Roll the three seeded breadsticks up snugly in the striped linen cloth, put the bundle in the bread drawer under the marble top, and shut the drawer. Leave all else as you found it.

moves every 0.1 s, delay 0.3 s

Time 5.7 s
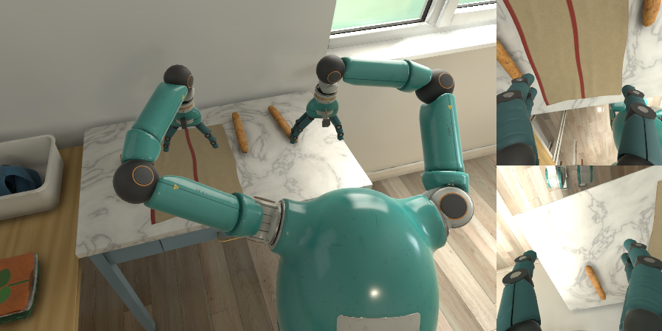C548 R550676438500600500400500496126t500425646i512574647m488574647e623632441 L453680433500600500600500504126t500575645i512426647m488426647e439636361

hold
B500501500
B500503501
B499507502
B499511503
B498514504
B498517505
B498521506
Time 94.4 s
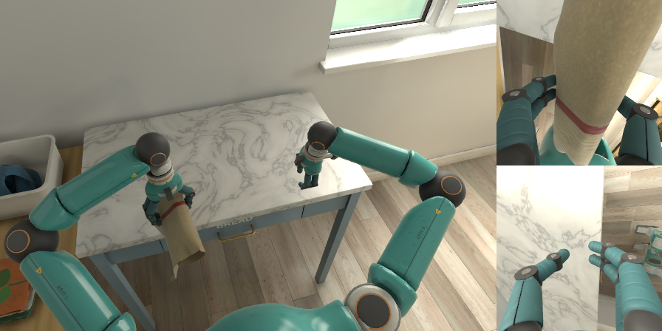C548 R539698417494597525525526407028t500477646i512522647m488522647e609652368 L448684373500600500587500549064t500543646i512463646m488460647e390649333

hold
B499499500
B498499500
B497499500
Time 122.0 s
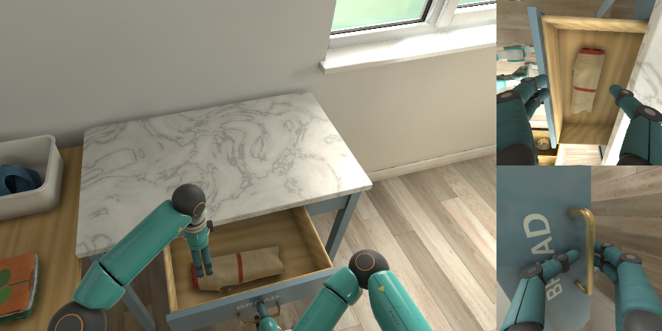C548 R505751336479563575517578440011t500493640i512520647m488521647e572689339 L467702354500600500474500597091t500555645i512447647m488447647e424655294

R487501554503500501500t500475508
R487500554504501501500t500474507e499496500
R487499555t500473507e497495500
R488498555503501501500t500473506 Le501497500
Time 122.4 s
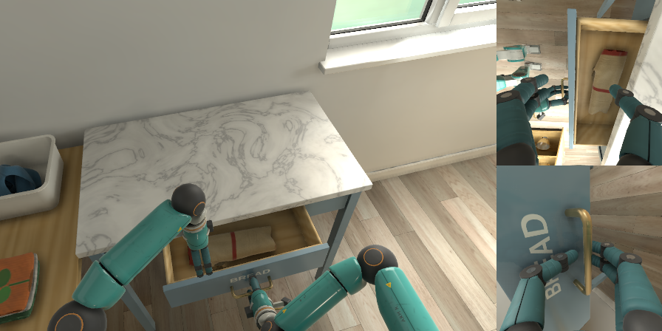C548 R499752356478560577516580442015t500489642i512520647m488521647e575687340 L467702354500600500474500597091t500555645i512447647m488447647e424655294

R488498554504501501500t500472506
R488497554505501501500t500472505
R489496554504501501500t500471505
R491495546504501501500t500471505
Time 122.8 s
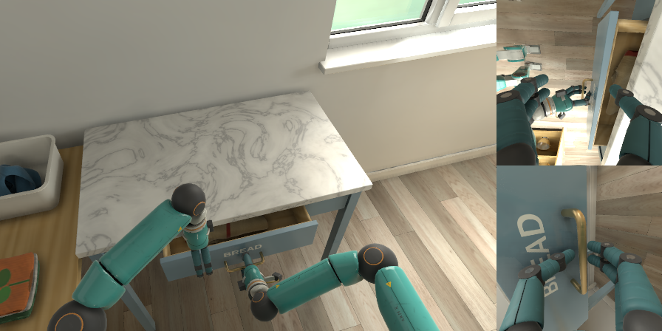C548 R493753375478558579515582444019t500484644i512520647m488521647e573686339 L467702354500600500474500597091t500555645i512447647m488447647e424654294

R494494536
R497495523
hold
hold
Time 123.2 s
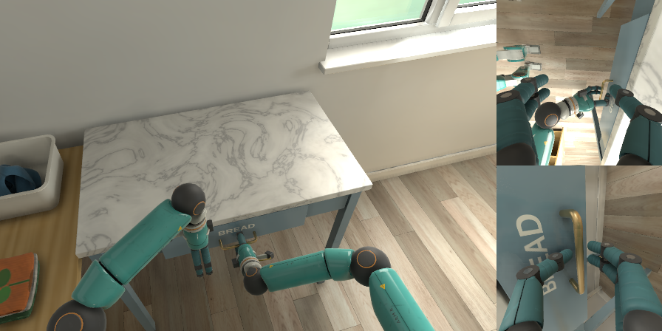C548 R489753392478554581515584448024t500479645i512520647m488521647e570689338 L467702354500600500474500597091t500555645i512447647m488447647e424654294

Rt500477503
Rt500478503
R500495511
R499495513t500479503
R499496514t500479503
R499496514t500480503
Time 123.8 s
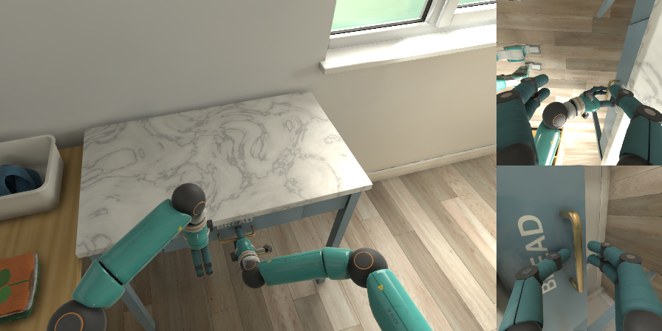C548 R488753395477554581515584448025t500478646i512520647m488521647e569689338 L467702354500600500474500597091t500555645i512447647m488447647e424654294

R499496514t500480503
R499497515
R499497515
R499498516
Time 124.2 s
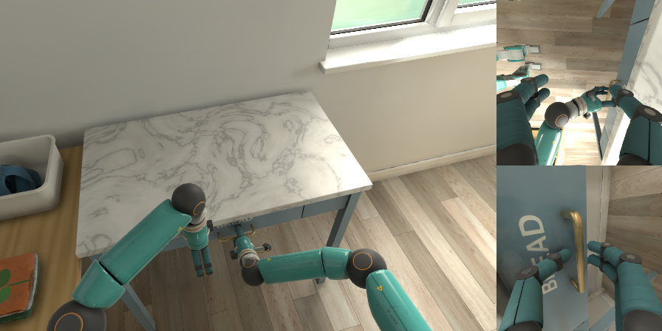C548 R488752396477554581514584448023t500481644i512520647m488521647e568689338 L467702354500600500474500597091t500555645i512447647m488447647e424654294

R498499517
R500502501500500500500
Rt500473508
Rt500476506
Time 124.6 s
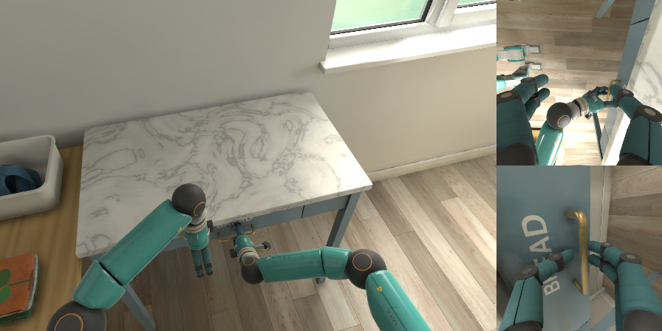C548 R487752398477553581514585449018t500485641i512520647m488521647e568689338 L468702354500600500474500597091t500555645i512447647m488447647e424654294

Rt500479505
Rt500480504
Rt500481504
R498496505t500476503i500505500m500505500
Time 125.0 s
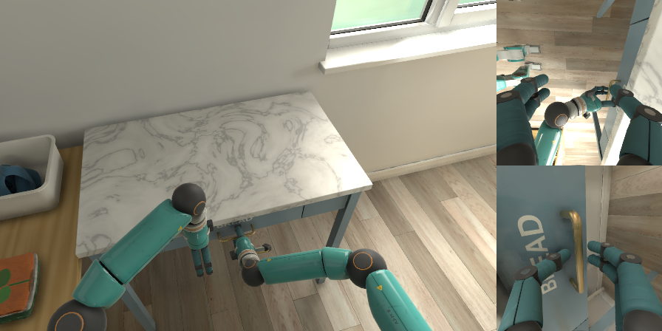C548 R488753396477554581514584448025t500478645i512520647m488521647e569689338 L467702354500600500474500597091t500555645i512447647m488447647e424654294

R500492499
R502488493t500475502i500505500m500505500
R505485488t500472499i500509500m500508500
R506484482m500507500
R507482473t500496498
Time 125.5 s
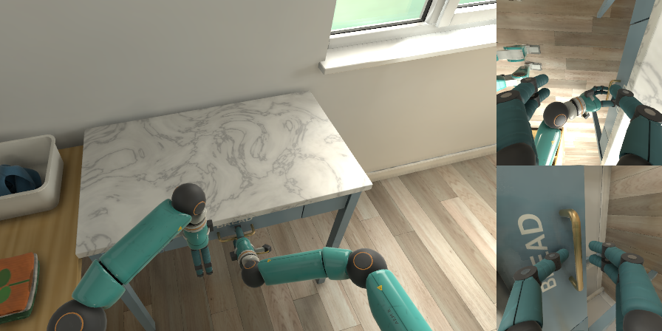C548 R488751394477554581515584448037t500470647i512524647m488524647e570688338 L467702354500600500474500597091t500555645i512447647m488447647e424654294

R509478466t500514500
R510476463t500518500e508480502
R510477465t500514500
R508482473
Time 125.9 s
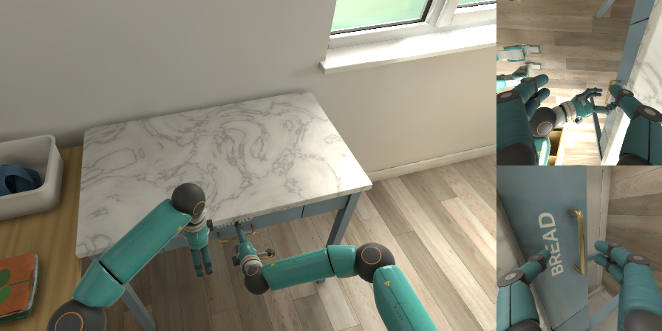C548 R491744385477553581514585448065t500449646i512532647m488531647e575682340 L467702354500600500474500597091t500555645i512447647m488447647e424654294

R505489482
R502494492t500502500
hold
R500500500
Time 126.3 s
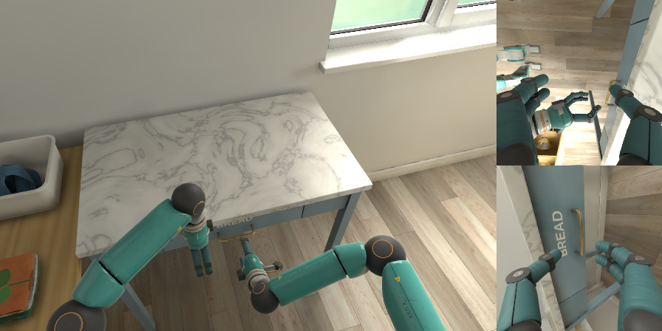C548 R495735371477553581514585449049t500465646i512532647m488532647e577676340 L467702354500600500474500597091t500555645i512447647m488447647e424654294

hold
hold
hold
hold
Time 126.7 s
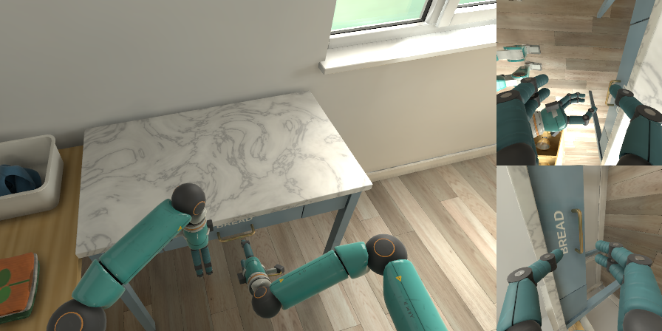C548 R495734370477553581514585448048t500467646i512532647m488532647e577676340 L467702354500600500474500597091t500555645i512447647m488447647e424654294

hold
hold
hold
hold
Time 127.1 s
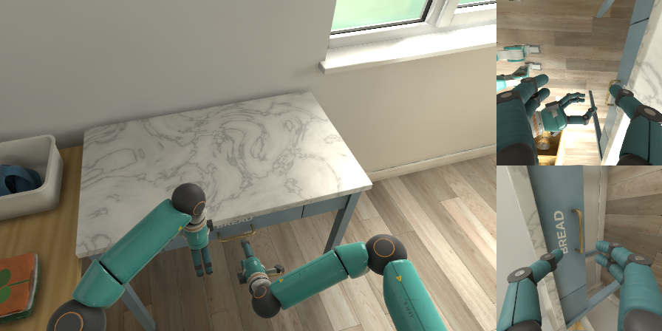C548 R495734370477553581514585448048t500467646i512532647m488532647e577676340 L467702354500600500474500597091t500555645i512447647m488447647e424654294

hold
hold
hold
hold
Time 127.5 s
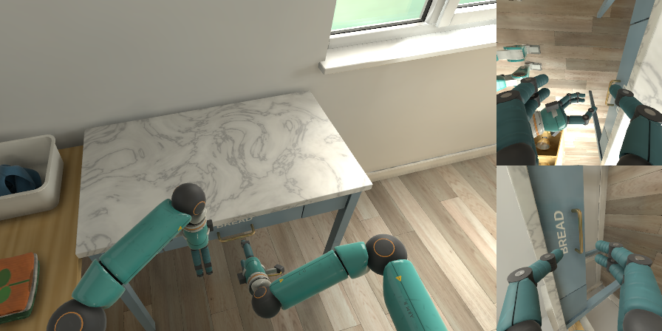C548 R495734370477553581514585448048t500467646i512532647m488532647e577676340 L467702354500600500474500597091t500555645i512447647m488447647e424654294

done
